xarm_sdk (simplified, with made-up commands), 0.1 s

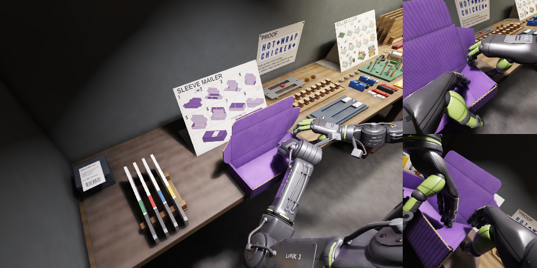R 435 -179 879, 52 25 -81, 73 35 58, 45, tips 15 17 125, 21 77 125, 4 77 125, -13 78 122, -27 80 109. L 384 -107 856, -11 -39 -92, -96 27 0, 91, tips 15 5 124, 21 -100 125, 4 -100 125, -12 -99 122, -28 -99 105. Base. Camera 116 441 1495, 64 -34 -69, -52 -85 -7
right.set_servo_cartesian([435.2, -178.6, 878.6, 144.6, -0.1, 115.9])
right.set_gripper_position(399)
right.move_thumb(15.0, 16.7, 124.5)
right.move_index(21.0, 77.0, 125.0)
right.move_middle(3.8, 76.6, 125.4)
right.move_ring(-12.8, 77.6, 121.9)
right.move_little(-27.4, 79.9, 109.1)
left.set_servo_cartesian([384.4, -106.5, 856.0, -180.0, -23.7, -105.8])
left.set_gripper_position(802)
left.move_thumb(15.0, 5.3, 124.3)
left.move_index(21.4, -100.0, 125.2)
left.move_middle(4.5, -100.4, 125.0)
left.move_ring(-12.5, -99.4, 121.9)
left.move_little(-28.0, -99.3, 105.1)
base.move(0.0, 0.0, 0.0)

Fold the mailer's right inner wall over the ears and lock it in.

right.set_servo_cartesian([434.8, -176.6, 877.4, 144.4, -0.1, 116.0])
right.set_gripper_position(398)
right.move_thumb(15.2, 16.1, 124.4)
right.move_index(20.9, 77.1, 125.0)
right.move_middle(3.8, 76.8, 125.8)
right.move_ring(-12.8, 77.4, 121.9)
right.move_little(-27.5, 80.5, 109.2)
left.set_servo_cartesian([375.5, -119.2, 837.5, -180.0, -19.4, -106.2])
left.set_gripper_position(792)
left.move_thumb(15.1, 5.5, 124.8)
left.move_index(21.4, -99.1, 125.5)
left.move_middle(3.8, -99.6, 125.7)
left.move_ring(-12.5, -99.6, 121.9)
left.move_little(-28.1, -99.1, 105.4)
base.move(-0.1, -0.1, 0.0)
